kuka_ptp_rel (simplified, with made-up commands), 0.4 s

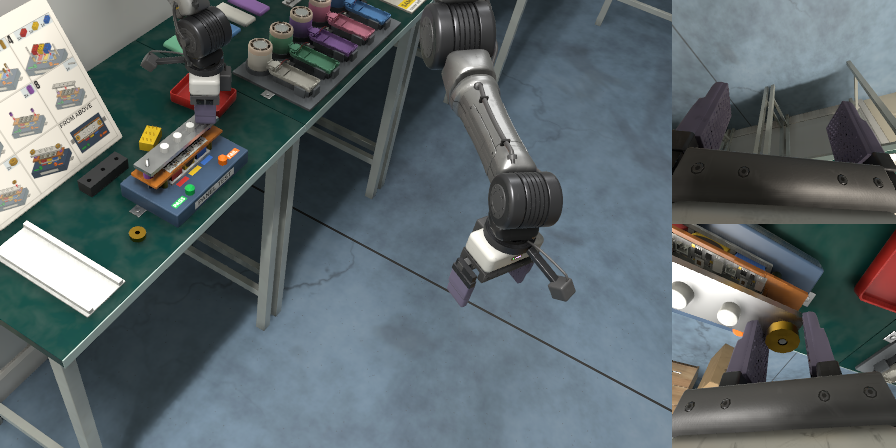R joints -62 -9 -15 99 -27 -41 133, -97 -89 110, 0 0 -100, -93 38 0, 36. L joints 21 -2 -19 71 5 -92 19, 513 105 212, 0 0 -100, 0 -100 0, 94. Torso joints 687. Base. Camera 906 -474 1022, -53 39 -75, 48 87 12

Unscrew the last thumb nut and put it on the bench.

R: PTP_REL {A1 -0.06, A2 -1.12, A3 1.18, A4 -0.22, A5 1.03, A6 0.55, A7 23.60}
R: GRIP(15.8)
L: PTP_REL {A1 0.03, A2 0.03, A3 0.01, A4 -0.18, A5 0.01, A6 0.16, A7 -0.04}
SET_torso({t1 1.0})
